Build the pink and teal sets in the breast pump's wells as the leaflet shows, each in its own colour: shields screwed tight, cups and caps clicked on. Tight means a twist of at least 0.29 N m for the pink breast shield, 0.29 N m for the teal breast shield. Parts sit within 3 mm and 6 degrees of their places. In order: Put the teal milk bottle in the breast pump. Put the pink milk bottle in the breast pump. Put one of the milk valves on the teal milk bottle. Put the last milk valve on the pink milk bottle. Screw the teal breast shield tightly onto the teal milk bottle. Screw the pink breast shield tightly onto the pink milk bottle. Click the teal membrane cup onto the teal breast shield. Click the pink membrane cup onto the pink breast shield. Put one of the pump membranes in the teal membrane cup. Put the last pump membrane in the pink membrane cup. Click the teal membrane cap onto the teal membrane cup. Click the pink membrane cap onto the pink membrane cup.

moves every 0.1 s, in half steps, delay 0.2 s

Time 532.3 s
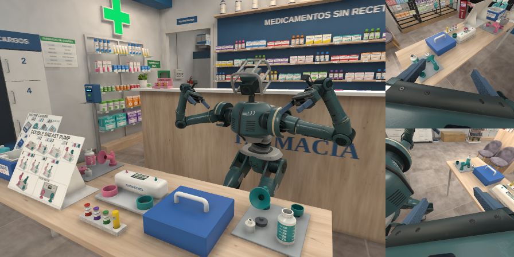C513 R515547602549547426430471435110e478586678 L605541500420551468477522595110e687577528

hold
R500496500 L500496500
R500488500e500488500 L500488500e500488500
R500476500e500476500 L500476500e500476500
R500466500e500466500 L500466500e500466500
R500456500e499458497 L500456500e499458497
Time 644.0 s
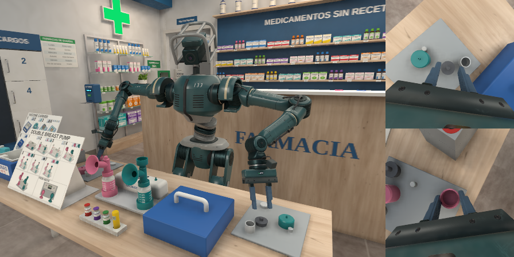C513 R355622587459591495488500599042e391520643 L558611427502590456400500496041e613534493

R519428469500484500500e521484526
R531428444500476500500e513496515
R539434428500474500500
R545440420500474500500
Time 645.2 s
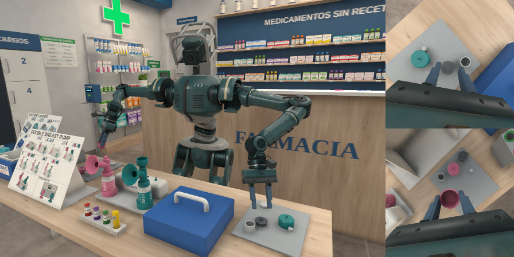C513 R377589549465591478445500584042e386525635 L558611427502590456400500496041e614534493

R552464410500472500500e473518414
R552466410500472500500e478510407
R552468410500474500500e483506401
R552468410500474500500 Le499496497
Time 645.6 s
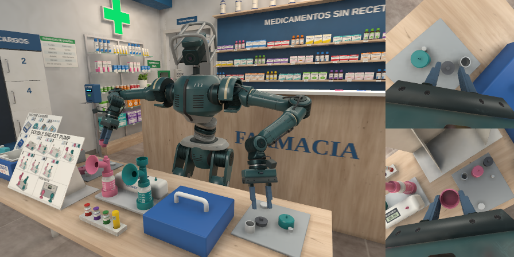C513 R388581530470591471430500571042e379530617 L558611427502590456400500496041e613534493

R553468408498472499500
R556472407498472499500
R555480409497472501500
R553482412499474502500
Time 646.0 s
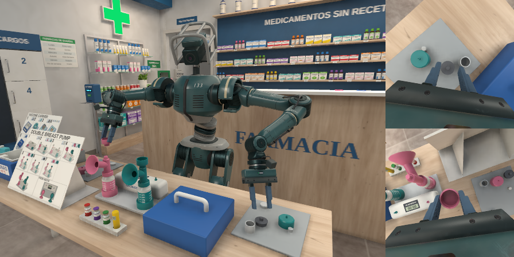C513 R399574511477591466417500556042e377530596 L558611427502590456400500497041e613534492

R544496428500478500500
R532508447498484499500
R516510472498492499500
hold
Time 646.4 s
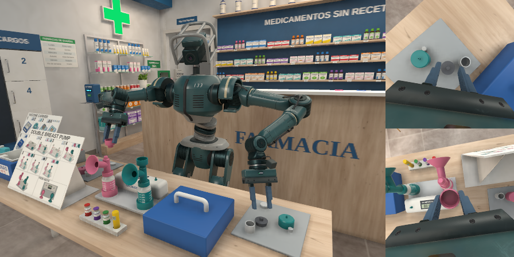C513 R410571493483591462408500539042e380531577 L558611427502590456400500496041e613534492

R500500500
hold
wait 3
R492502480
R485504462
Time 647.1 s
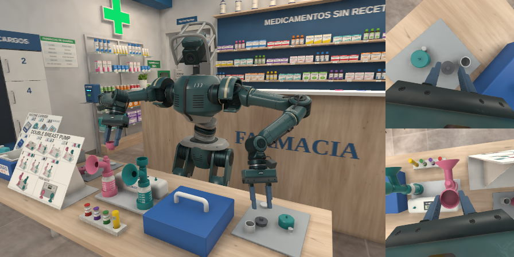C513 R413572489485591461407500536042e381532574 L558611427502590456400500497041e613534492

R483508456
R485510462
R491514478
R497518492
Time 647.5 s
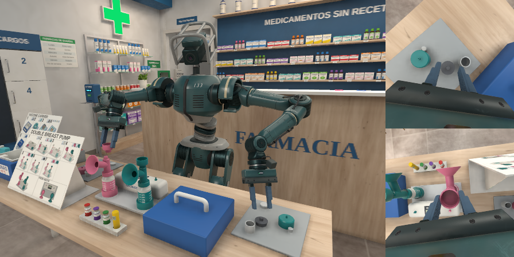C513 R410573483485591462407500536042e383532570 L558611427502590456400500497041e613534492

R500520500
R500518500
hold
R500504500
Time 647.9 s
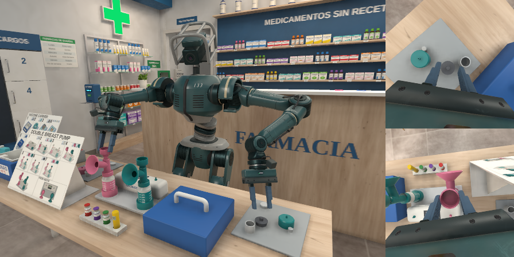C513 R409577480485591461407500536042e384534568 L558611427502590456400500497041e613534492

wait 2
R500500500
hold
R500504500
R500512500
R500518500
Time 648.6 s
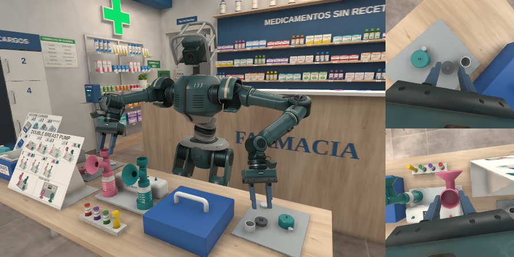C513 R409578480485591461407500536042e384535568 L558611427502590456400500497041e613534492

R499522502
R499524502
R499524502
R500518500
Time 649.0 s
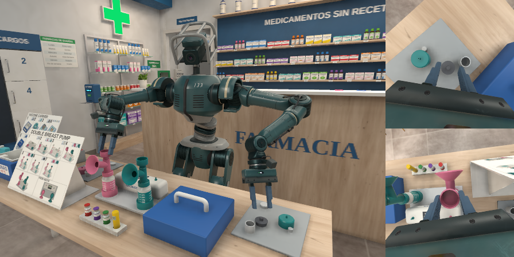C513 R409579480485590460407500536042e384535568 L558611427501590456400500497041e613534492

R499508502
R499496502
R500486500
R500480500
